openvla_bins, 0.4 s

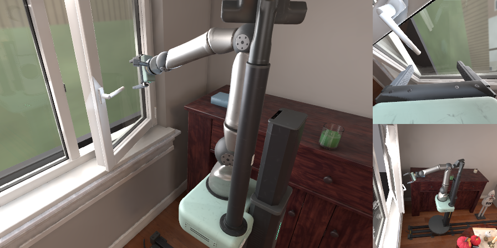R -239 -228 1090, -72 8 69, -12 -99 -1, 110. Base. Camera 1559, 1 -88 -47

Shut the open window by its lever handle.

128 155 122 166 82 95 255 128 128 128
